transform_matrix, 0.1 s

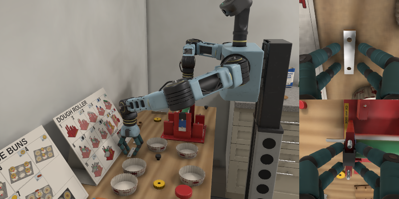R 297 -88 152, 1 -3 -100, -4 100 -3, 15, tips 19 -15 131, 19 16 131, -19 15 131, -19 -16 131. L 503 282 20, 0 0 -100, -100 -4 0, 26, tips 19 21 131, 19 -21 131, -19 -21 131, -19 22 131. Base. Camera 135 1253 612, 26 -91 -32, -96 -27 -2
right matrix: -0.999 -0.044 0.005 0.297 -0.044 0.999 -0.028 -0.088 -0.004 -0.028 -1.000 0.152; gripper: 0.015; thumb: 0.019 -0.015 0.131; index: 0.019 0.016 0.131; middle: -0.019 0.015 0.131; ring: -0.019 -0.016 0.131
left matrix: 0.039 -0.999 -0.004 0.503 -0.999 -0.039 0.001 0.282 -0.001 0.004 -1.000 0.020; gripper: 0.026; thumb: 0.019 0.021 0.131; index: 0.019 -0.021 0.131; middle: -0.019 -0.021 0.131; ring: -0.019 0.022 0.131
base: 0.000 0.000 0.000

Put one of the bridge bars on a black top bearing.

right matrix: -0.999 -0.043 0.004 0.296 -0.043 0.999 -0.009 -0.087 -0.004 -0.009 -1.000 0.147; gripper: 0.000; thumb: 0.019 -0.011 0.130; index: 0.019 0.011 0.128; middle: -0.019 0.008 0.129; ring: -0.019 -0.010 0.129
left matrix: 0.039 -0.999 -0.001 0.503 -0.999 -0.039 0.001 0.282 -0.001 0.001 -1.000 0.012; middle: -0.019 -0.022 0.131
